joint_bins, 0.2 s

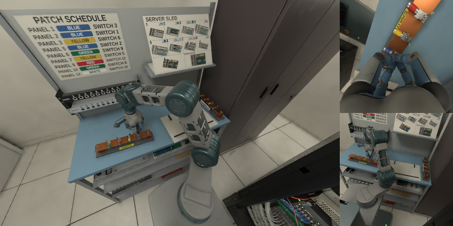R joints 39 -81 22 91 0 68 56, 492 172 101, 0 0 -100, 97 -23 0, 5, tips 0 -11 159, 12 0 158, 0 12 158, -11 0 159. Torso joints 547. Base. Camera 16 134 672, 67 -25 -70, -35 -94 0

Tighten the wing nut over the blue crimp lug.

127 129 127 130 128 127 38 0 128 129 128 127 128 128 128 127 128 129 128 128 128 128 128 128
